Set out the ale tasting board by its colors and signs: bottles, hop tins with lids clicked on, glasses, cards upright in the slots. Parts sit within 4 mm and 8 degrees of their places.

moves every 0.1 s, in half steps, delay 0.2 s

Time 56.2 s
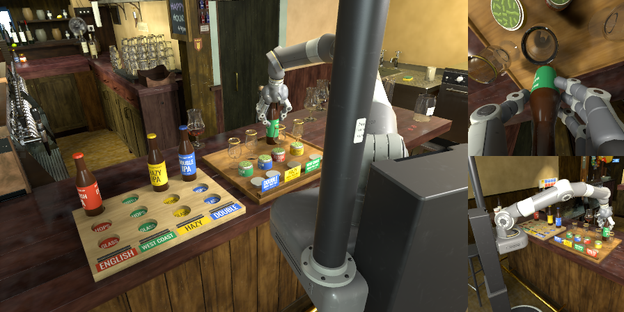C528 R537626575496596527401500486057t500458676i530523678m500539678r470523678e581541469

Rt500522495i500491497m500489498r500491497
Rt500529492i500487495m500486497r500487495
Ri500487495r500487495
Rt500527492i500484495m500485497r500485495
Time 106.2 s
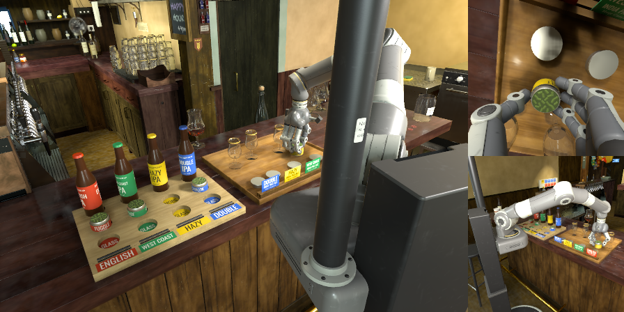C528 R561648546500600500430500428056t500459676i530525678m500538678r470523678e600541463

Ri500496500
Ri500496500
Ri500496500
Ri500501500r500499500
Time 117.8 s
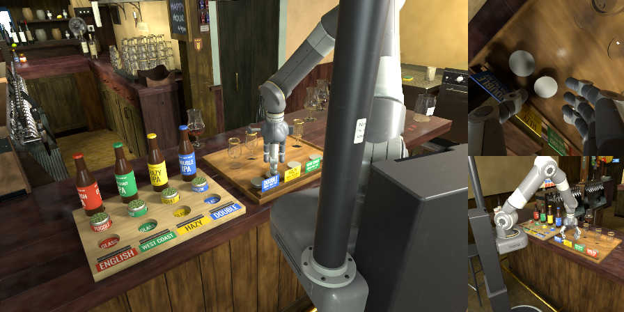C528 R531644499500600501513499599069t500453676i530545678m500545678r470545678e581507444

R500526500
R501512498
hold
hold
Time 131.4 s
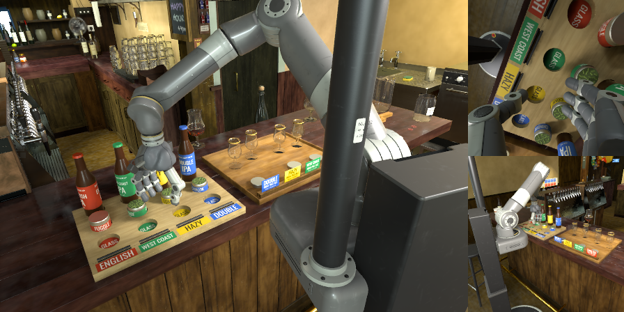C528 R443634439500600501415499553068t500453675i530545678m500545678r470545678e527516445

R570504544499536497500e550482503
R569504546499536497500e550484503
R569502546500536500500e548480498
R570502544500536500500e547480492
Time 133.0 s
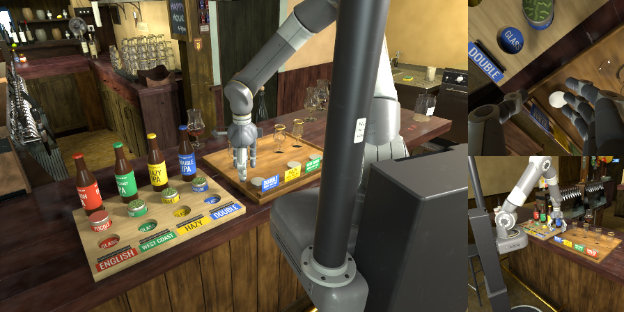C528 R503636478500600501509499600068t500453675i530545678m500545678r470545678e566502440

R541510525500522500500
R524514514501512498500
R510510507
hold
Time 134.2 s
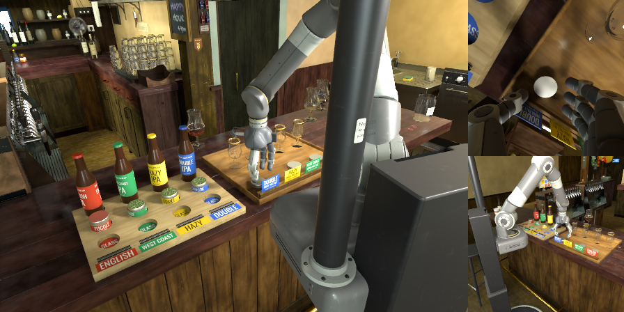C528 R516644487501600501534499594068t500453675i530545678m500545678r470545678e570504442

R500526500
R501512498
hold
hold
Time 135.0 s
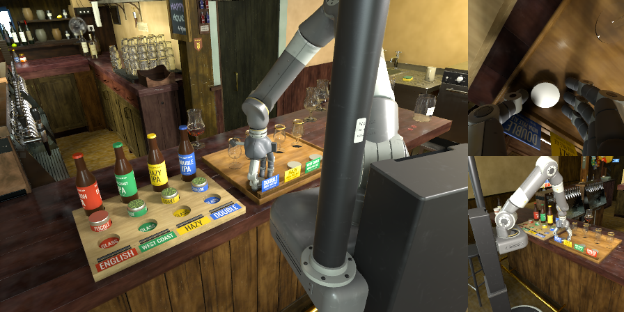C528 R516652487501600501534499594067t500454676i530545678m500545678r470545678e568509448

Rt500505500i500495500m500495500r500495500
Rt500505500i500495500m500495500r500495500
Rt500505500i500495500m500495500r500495500
Rt500506500i500495500m500495500r500495500
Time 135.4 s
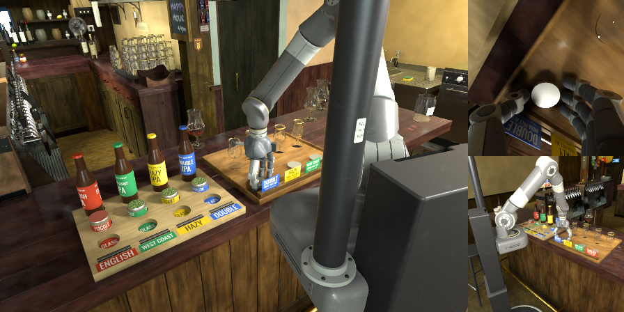C528 R516652487500600501534499594059t500457676i530539678m500539678r470539678e568509448

Ri500495500m500495500r500495500
Rt500501500i500495500m500500499r500495500
Ri500495500m500501500r500495500
Ri500495500r500495500
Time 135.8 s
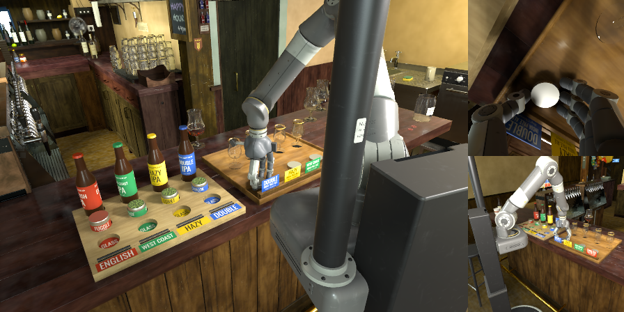C528 R516652487500600501534499594053t500459676i530533678m500536678r470533678e569509448

Ri500495500r500495500
Ri500495500r500495500
Ri500495500r500495500
Ri500495500r500495500
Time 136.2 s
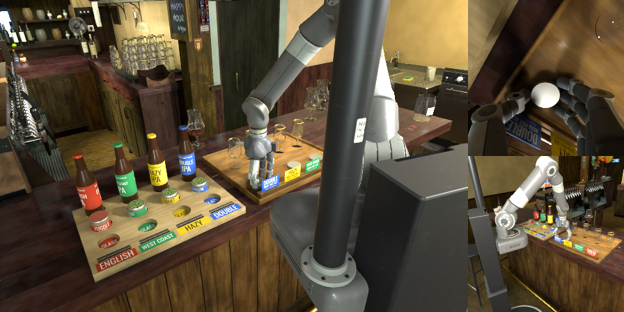C528 R516652487500600501534499594055t500459676i530527678m500537678r470527678e569509448

Ri500495500r500495500
Ri500495500r500495500
Ri500495500r500495500
Rt500502500i500499500m500499500r500499500
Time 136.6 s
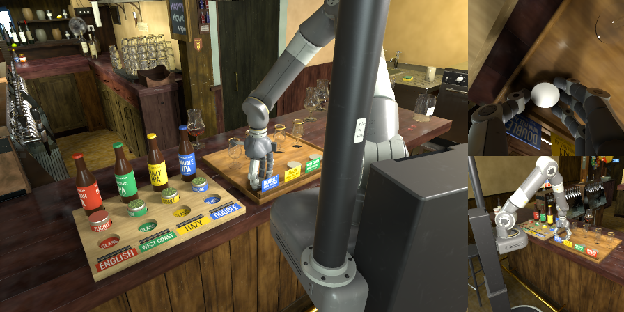C528 R516652487500600501534499594055t500459676i530522678m500537678r470522678e569509448

Rt500505499i500499499m500498499r500499499
hold
R502506501m500498500
R502508501t500505499
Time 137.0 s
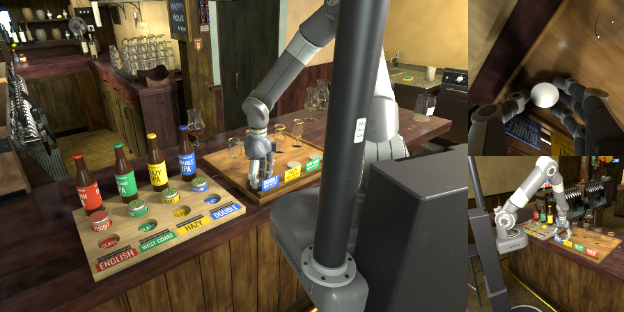C528 R516652487500600501534499594054t500459676i530521678m500536678r470521678e569509448

R502508501
hold
hold
R500492500
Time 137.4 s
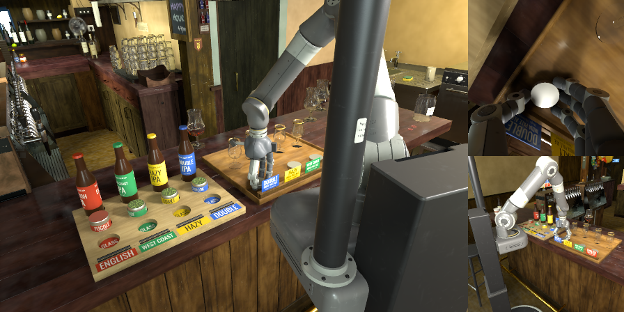C528 R516652487500600501534499594053t500459676i530521678m500536678r470521678e569509448

R496474498500498500500
R486468493500490500500
R474472485500482500500
R460478477500474500500
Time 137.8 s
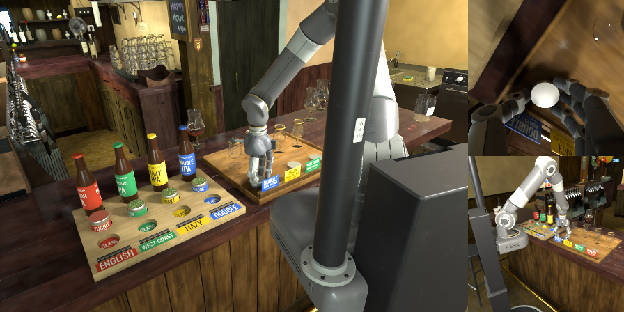C528 R515649487500600501532499595053t500459676i530522678m500536678r470521678e569507446

R449484472500466500500
R446486470500464500500e484500501
R446484470500464500500e483502503
R446484470500464500500e481502502
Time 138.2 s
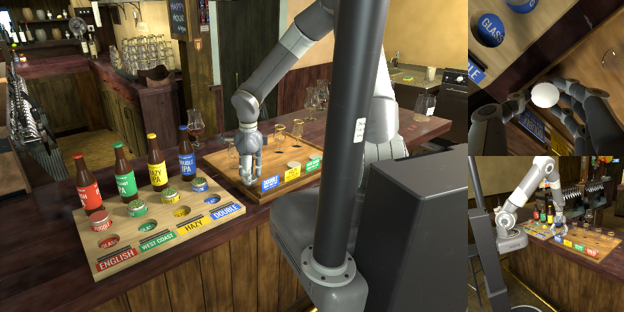C528 R506644481500600501510499599053t500460676i530522678m500536678r470521678e566505444

R446486470500464500500e480502503
R446486470500464500500e479504505
R446484470500464500500
R446484470499464502500
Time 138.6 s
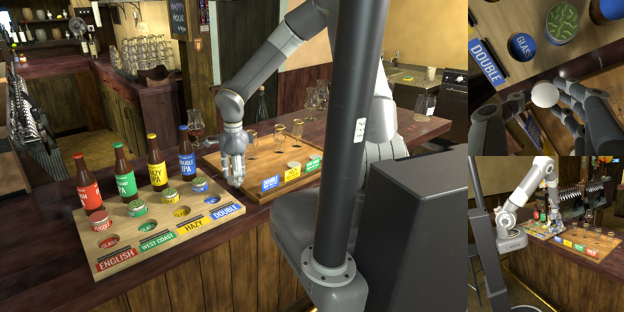C528 R494641475500600501482499598053t500460676i530522678m500536678r470521678e562506445

R444486469499464502500
R446486470500464500500
R446484470500464500500
R446486468500466500500
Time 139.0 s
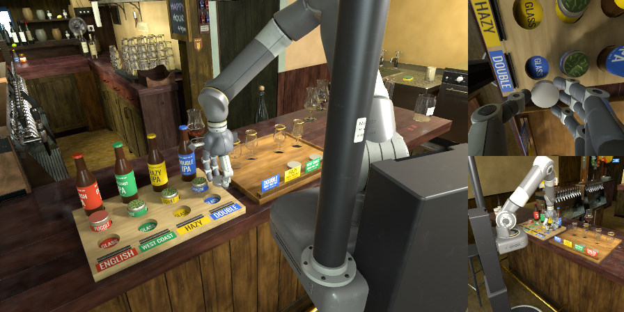C528 R481637468499600501455499589053t500460676i530522678m500536678r470521678e557507445

R446486468500466500500e475514510
R446484470500464500500
R445486472499464502500
R443486471499464502500
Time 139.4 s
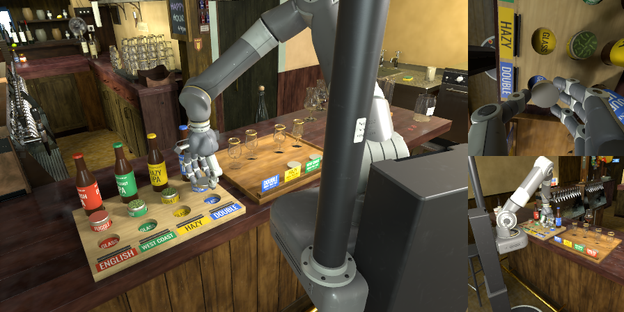C528 R469634461500600501433499574053t500460676i530522678m500536678r470521678e551509447

R445488472500464500500
R444490474500464500500
R442490477500464500500
R441492479500464500500
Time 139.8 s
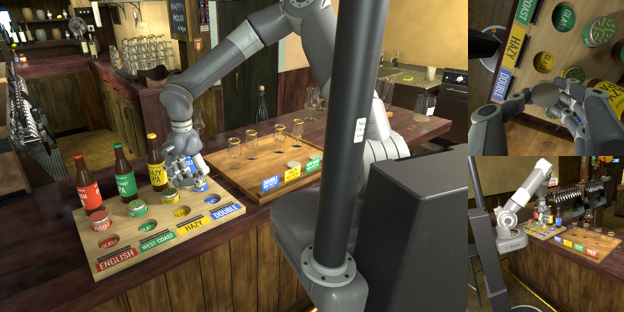C528 R456631454499600501415499552053t500460676i530522678m500536678r470521678e543512448

R441494479500464500500e460526509
R439496483501464503500
R438496484501464503500
R438498484500464500500
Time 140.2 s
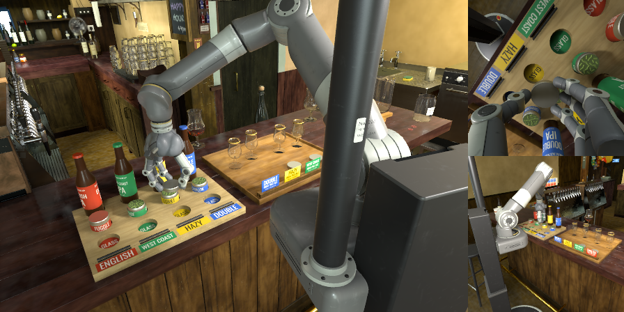C528 R443629450499600500403499526053t500460676i530522678m500536678r470521678e534517449

R437498486500464500500
R437500488500464500500
R441502488502466501500
R449506490501468503500e462532496
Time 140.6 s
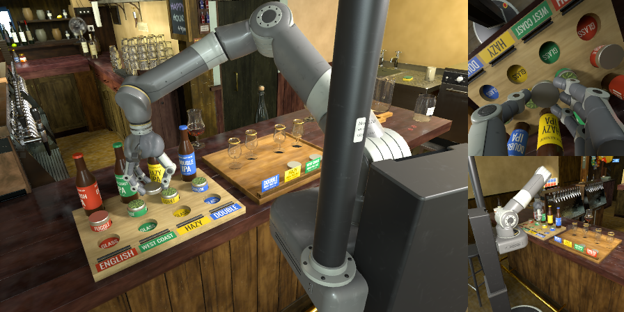C528 R429629447499600500400499498053t500460676i530522678m500536678r470521678e523523449

R462512492499472502500e469532500
R473522495499484502500e475526501
R483530498502494501500e479522501
R490534497e487520504
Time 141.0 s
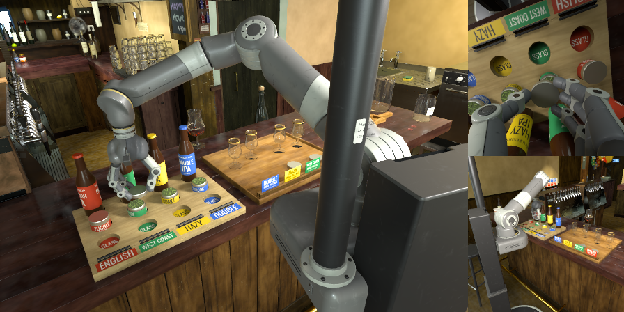C528 R418631444499600499403499475053t500460676i530522678m500536678r470521678e514530447

R496530498
R500518500
R502506501
hold
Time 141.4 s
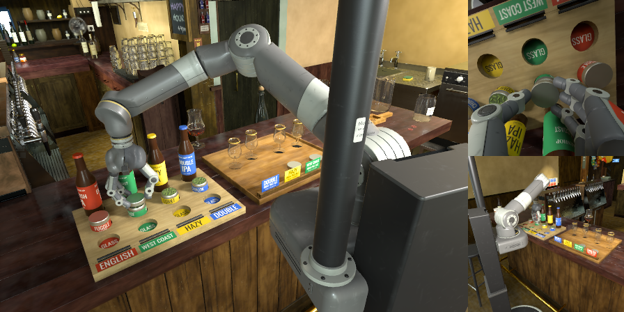C528 R416638444499600500403499474053t500460676i530522678m500536678r470521678e510534448

hold
hold
R498502499
R497504496
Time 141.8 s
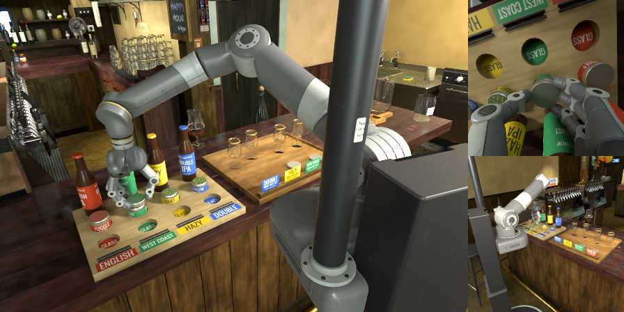C528 R417639444499600500403499474053t500460676i530522678m500536678r470521678e510535448

R499510497
R500516500
R500518500
R500518500
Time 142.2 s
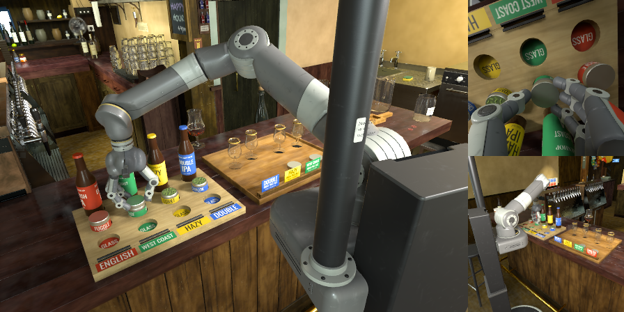C528 R416640444499600500403499474053t500460676i530522678m500536678r470521678e509535448

hold
hold
hold
Rt500506500i500497500m500496499r500497500
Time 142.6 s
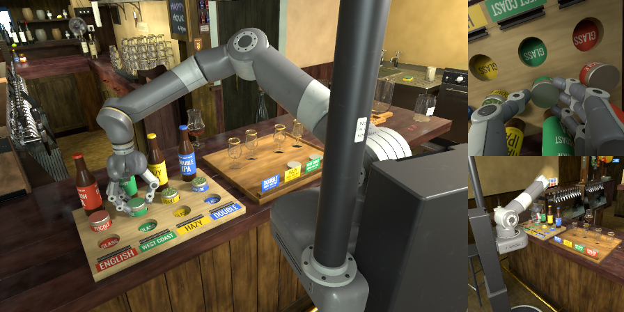C528 R416642444499600500403499474053t500460676i530521678m500536678r470521678e509537448

R502508501t500515497i500493498m500492498r500493498
R502514501t500524494i500488496m500487497r500488496
R500520500t500528492i500486495m500485496r500486495
R500526500
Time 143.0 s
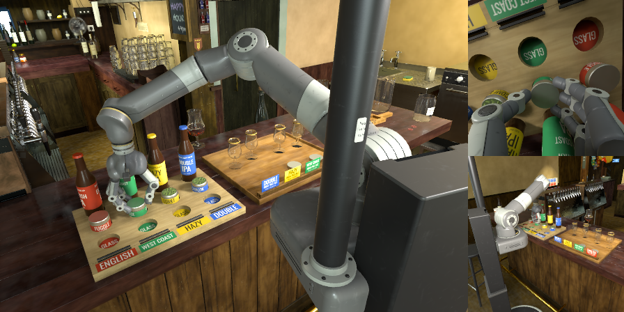C528 R416642444499600500403499474052t500460676i530521678m500535678r470520678e509537448

R500530500t500528492m500486497
R502534501
R502540501
R500540500498498499500
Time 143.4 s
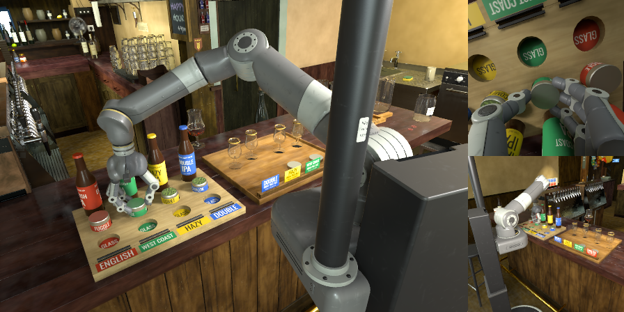C528 R416643444498600500403498474050t500461675i530520677m500535677r470519677e508537448

R500538500
R502526501
R502512501
R500502500
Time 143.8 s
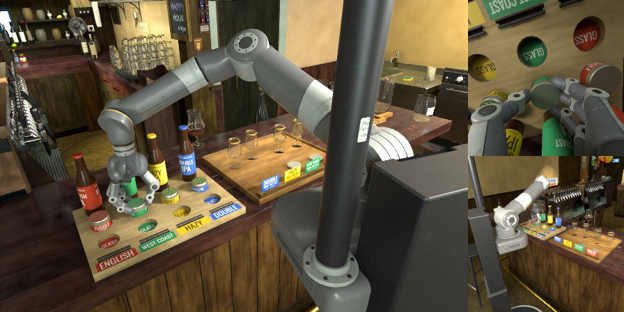C528 R416643444498600500404498473050t500461675i530520677m500535677r470519677e508537448

R500492500
R500492500
R500494500
hold
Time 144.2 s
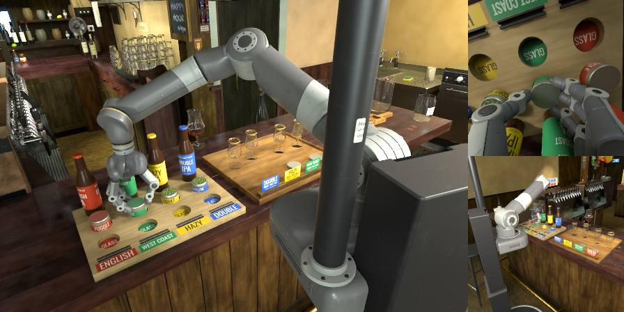C528 R416642444499600500404499473050t500462675i530520677m500535678r470519677e509536448

hold
R500502500
R500504500t500520495i500489497m500489498r500490497
Rt500507499i500496499m500496500r500496499
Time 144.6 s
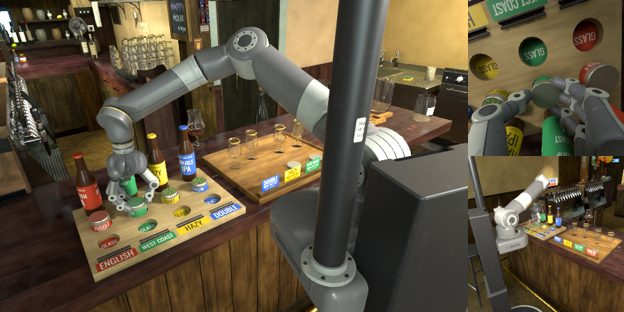C528 R416642444499600500404499473050t500462675i530520677m500536678r470520677e509536448

Rt500499500i500501500m500501500r500501500
Rt500498500i500502500m500502500r500502500
Rt500497500i500503500m500503500r500503500
Rt500497500i500504500m500504500r500504500
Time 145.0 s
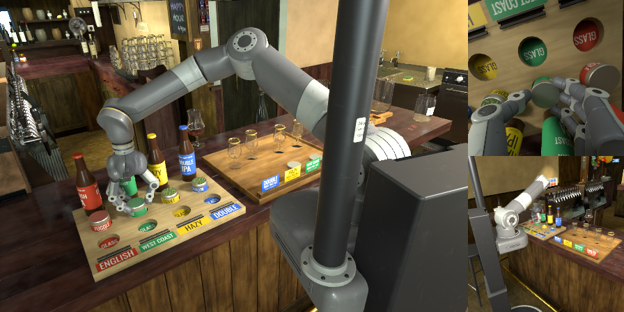C528 R416643444499600500404499473054t500460676i530522678m500537678r470521678e509536448

Rt500488500i500521500m500511500r500520500
Rt500491500i500524499m500508500r500525499
R503496499t500495500i500517500m500503500r500519500
R503478499t500502500r500508500e506494501
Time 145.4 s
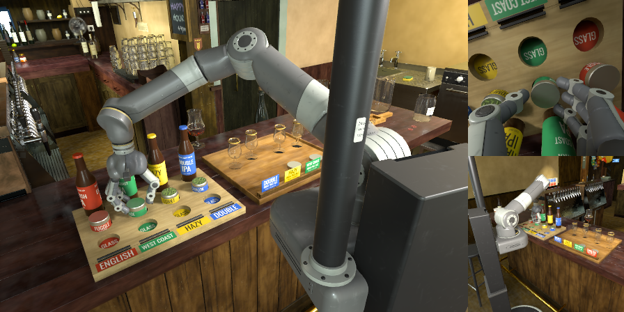C528 R416642444498600500404498473067t500453676i530533678m500544678r470532678e509536448

R506462501
R526456506500502500500
R549460509
R579478517500502500500
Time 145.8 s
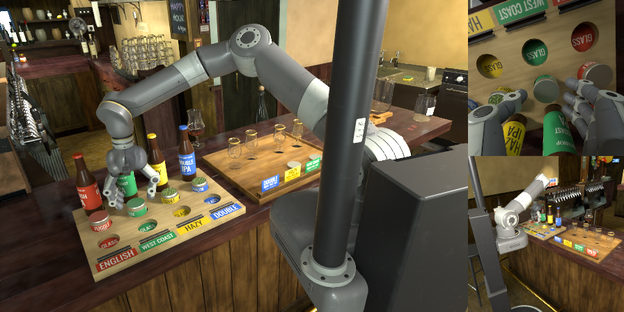C528 R417637444498600500404498473069t500452676i530545678m500545678r470545678e510534448

R599494526500504500500e580460523
R605502531498504499500e587468524
R603504536498504499500e584470516
R599504543499504497500e582472510
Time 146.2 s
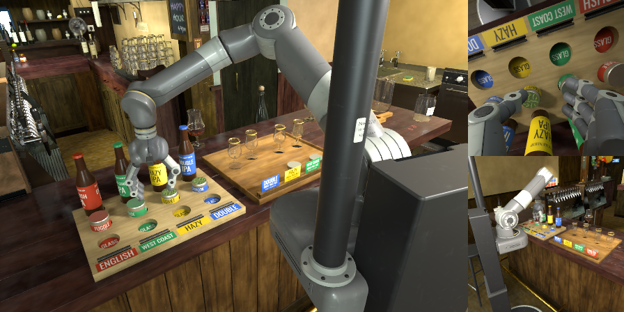C528 R436633448498600500403498476068t500453676i530545678m500545678r470545678e525525451

R598502550499504497500e579476508
R598504554499504497500e578480506
R595504557500504500500e577484503
R593504556500504500500e574486499
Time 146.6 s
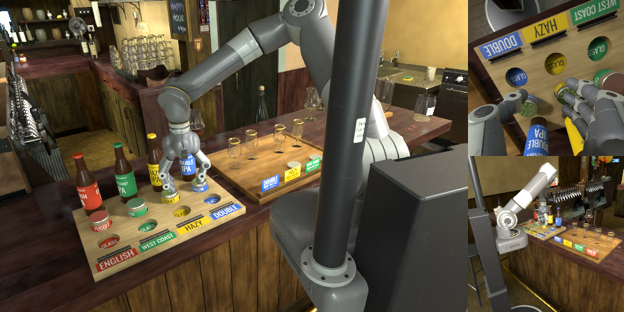C528 R458633459498600500402498479068t500453676i530545678m500545678r470545678e544518454

R593502556499504497500e572488496
R595502557499504497500e568490494
R595504557501504498500e567492491
R595504557500504500500
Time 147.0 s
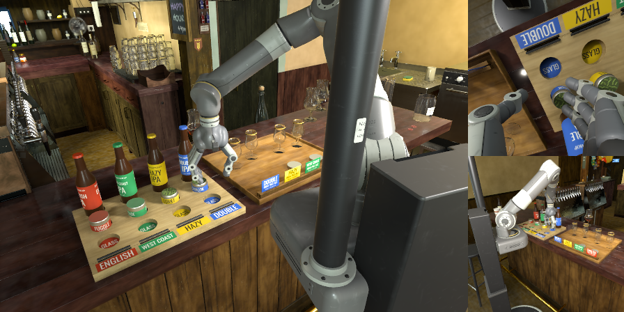C528 R479634471498600500402498481068t500453676i530545678m500545678r470545678e561515454

R594502554500504500500
R593502556501504498500
R593504556499504497500
R595504557499504497500e556506490
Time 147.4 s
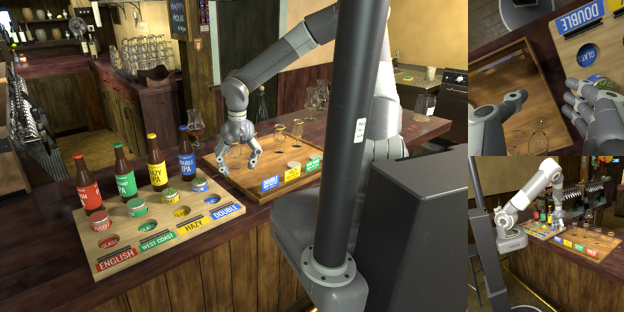C528 R500635484498600500401498484068t500453676i530545678m500545678r470545678e577513451

R595504557500504500500e556508490
R595504557500504500500e550508490
R593502556501504498500e546508489
R593502556501504498500e543510490
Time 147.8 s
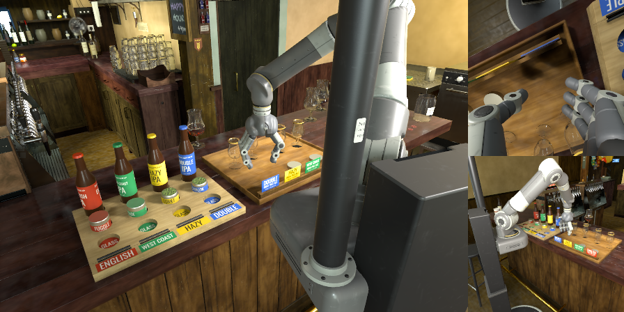C528 R521636497498600499401498487068t500453676i530545678m500545678r470545678e589514448

R593504556501504498500e539512493
R591504555501504498500e536516496
R582504551500504500500
R559510534500504500500
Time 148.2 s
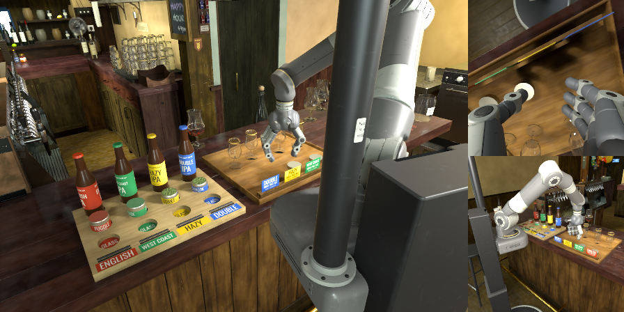C528 R542636509499600500400499490068t500453676i530545678m500545678r470545678e599516447

R535514520
R513510509
hold
hold
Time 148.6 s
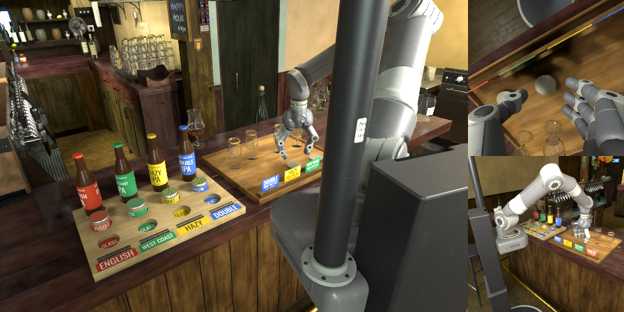C528 R554639516498600499400498492068t500453676i530545678m500545678r470545678e605520447

hold
hold
R498520499
R496540500
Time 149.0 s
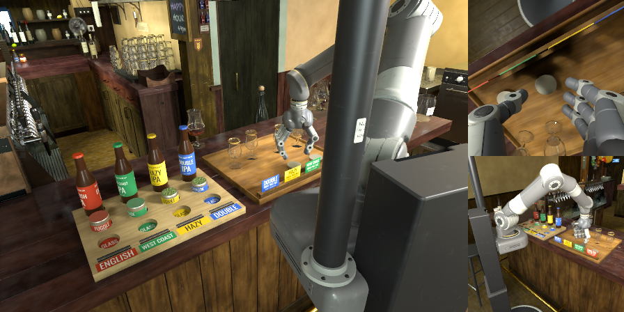C528 R554639516499600500400499492068t500453676i530545678m500545678r470545678e605520447

R497550501
R500548500
R499538497
R500526500e504516511
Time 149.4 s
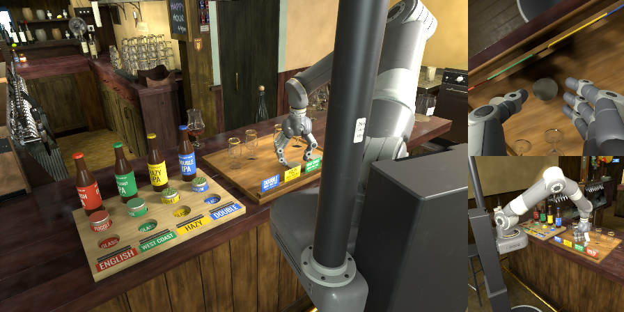C528 R553648516499600499400499492068t500453676i530545678m500545678r470545678e604524450

R500514500e506512505
R500504500
hold
hold
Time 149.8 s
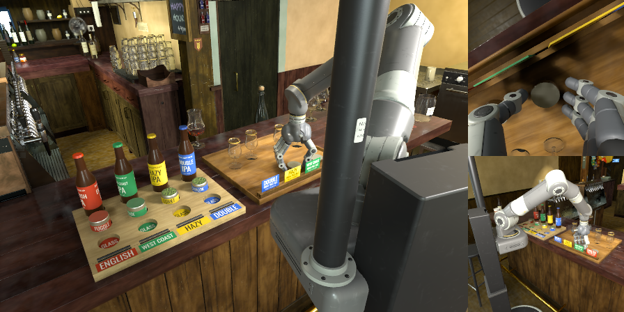C528 R553652516499600500400499492068t500453676i530545678m500544678r470545678e605527452

R500502500
R500500500t500504500i500496500m500496500r500496500
Rt500505500i500495500m500495500r500495500
Ri500495500m500495500r500495500
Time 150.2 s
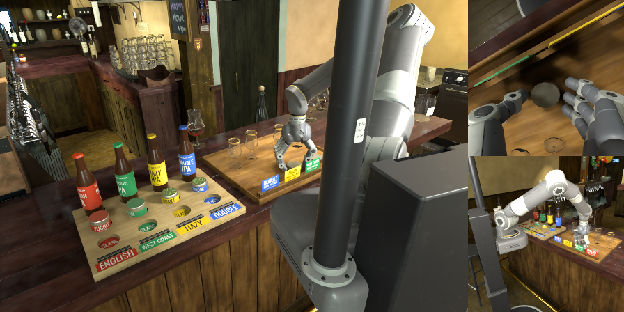C528 R553652516499600500400499492068t500453676i530545678m500544678r470545678e605527452

Rt500505500i500495500m500495500r500495500
Rt500505500i500495500m500495500r500495500
Rt500505500i500495500m500495500r500495500
Rt500505500i500495500m500495500r500495500
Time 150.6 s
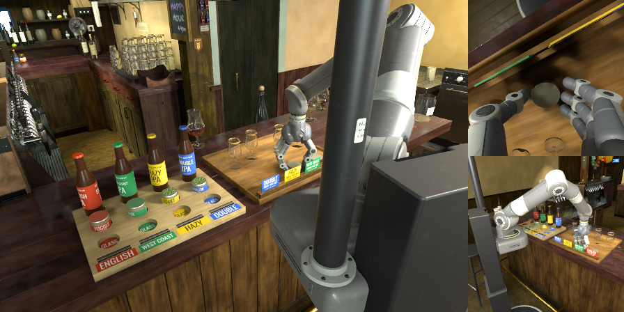C528 R553652516499600500400499492058t500457676i530539678m500539678r470539678e605527452

Rt500499500i500495500m500499500r500495500
Rt500499500i500495500r500495500
Ri500495500r500495500
Ri500495500r500495500
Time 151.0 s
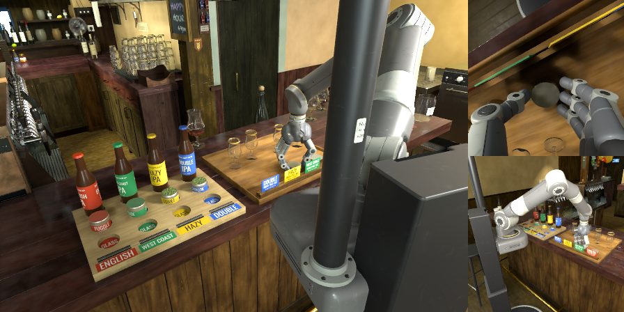C528 R553652516499600500400499492055t500459676i530533678m500537678r470533678e605527452

Ri500495500r500495500
Ri500495500r500495500
Ri500495500r500495500
Ri500495500r500495500
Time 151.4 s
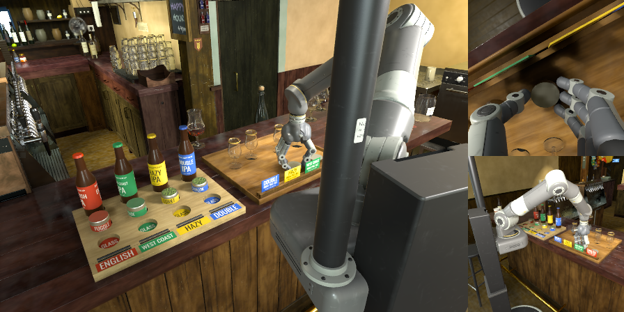C528 R553652516499600500400499492055t500458676i530527678m500537678r470528678e605527452

Ri500495500r500495500
Ri500495500r500495500
Ri500499500r500495500
Rr500495500
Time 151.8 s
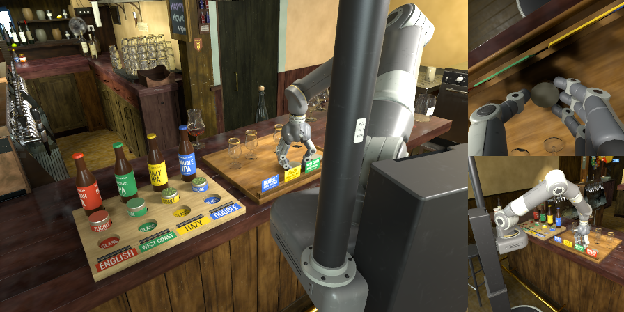C528 R553652516499600500400499492055t500458676i530523678m500537678r470522678e605527452

Rr500495500
Rt500503499i500497499m500498499r500499499
Rt500505499
R500502500
